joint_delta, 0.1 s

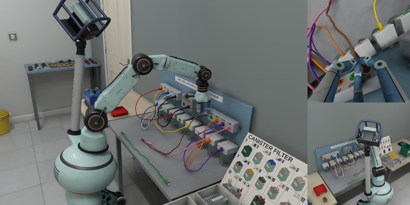R joints 17 27 71 4 70 -42, 546 -164 236, 5 0 -100, 92 40 4, 0, tips 0 -6 147, 8 3 145, -4 0 142. Torso joints 215. Base. Camera -397 -1257 871, 46 81 -37, 87 -49 0

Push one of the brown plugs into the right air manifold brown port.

R502482529503483499526t500517484i480490478m515495484 B500500500
